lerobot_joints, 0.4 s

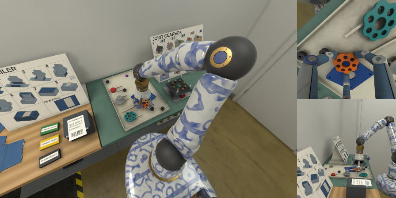R joints -103 -27 -98 131 -36 51 1, 381 -36 23, 0 0 -100, 89 46 0, 71, tips 0 -36 147, 29 17 146, -53 31 146. Torso joints 446. Base. Camera 6 118 613, 54 -27 -80, -45 -89 0
{"j1.pos": -103.3, "j2.pos": -27.1, "j3.pos": -98.1, "j4.pos": 130.5, "j5.pos": -35.5, "j6.pos": 51.0, "j7.pos": 1.2, "grip.pos": 50, "thumb_x.pos": 0.0, "thumb_y.pos": -35.8, "thumb_z.pos": 146.6, "index_x.pos": 29.1, "index_y.pos": 16.8, "index_z.pos": 146.2, "middle_x.pos": -53.4, "middle_y.pos": 30.9, "middle_z.pos": 146.5, "t1.pos": 446.4, "forward.pos": 0.0, "left.pos": 0.0, "turn_left.pos": 0.0}

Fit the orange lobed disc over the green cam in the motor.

{"j1.pos": -103.3, "j2.pos": -27.1, "j3.pos": -98.1, "j4.pos": 130.5, "j5.pos": -35.5, "j6.pos": 51.0, "j7.pos": 1.2, "grip.pos": 34, "thumb_x.pos": 0.0, "thumb_y.pos": -31.0, "thumb_z.pos": 146.6, "index_x.pos": 25.2, "index_y.pos": 14.8, "index_z.pos": 146.2, "middle_x.pos": -49.0, "middle_y.pos": 28.9, "middle_z.pos": 146.4, "t1.pos": 446.4, "forward.pos": 0.0, "left.pos": 0.0, "turn_left.pos": 0.0}
